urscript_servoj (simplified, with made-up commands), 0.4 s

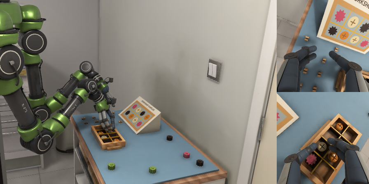R joints -51 14 110 -17 -88 150, 469 94 60, 38 -38 -84, -45 -87 20, 29, tips 0 -24 145, 12 20 146, -12 23 147. L joints 27 -4 138 46 -98 109, 468 315 100, 43 10 -89, 51 -85 15, 32, tips 0 25 145, 12 -24 146, -12 -24 147. Torso joints 514. Base. Camera 441 -1228 683, 11 94 -31, 99 -10 5
right: servoj([-0.8944, 0.2487, 1.9200, -0.2889, -1.5325, 2.6138])
right: rq_move(197)
right: set_thumb([0.000, -0.024, 0.145])
right: set_index([0.012, 0.020, 0.146])
right: set_middle([-0.012, 0.023, 0.147])
left: servoj([0.4727, -0.0672, 2.4070, 0.8062, -1.7076, 1.8984])
left: rq_move(190)
left: set_thumb([0.000, 0.025, 0.145])
left: set_index([0.012, -0.024, 0.146])
left: set_middle([-0.012, -0.024, 0.147])
set_torso([0.514])
set_base([0.000, 0.000, 0.0000])

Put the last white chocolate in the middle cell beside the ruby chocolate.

right: servoj([-0.8765, 0.2495, 1.9369, -0.2636, -1.5366, 2.5854])
right: rq_move(182)
right: set_thumb([0.000, -0.029, 0.145])
right: set_index([0.012, 0.026, 0.146])
right: set_middle([-0.012, 0.026, 0.146])
left: rq_move(191)
set_base([0.000, 0.000, 0.0002])
